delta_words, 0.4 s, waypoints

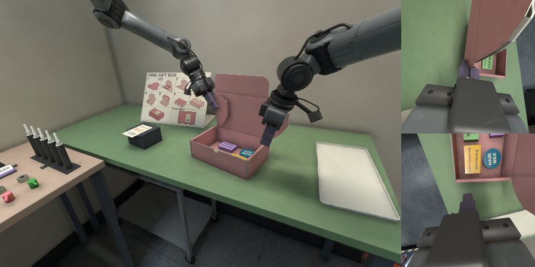R 176 299 530, -21 96 16, 54 -2 84, 0. L 45 270 801, 47 77 -43, -68 0 -74, 7. Base. Camera 445, -3 44 90, 100 7 0

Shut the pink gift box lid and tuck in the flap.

R right 84 up 20 away 18 tipaway 5 ccw 7 tipleft 11 L right 0 tipaway 0 close 2
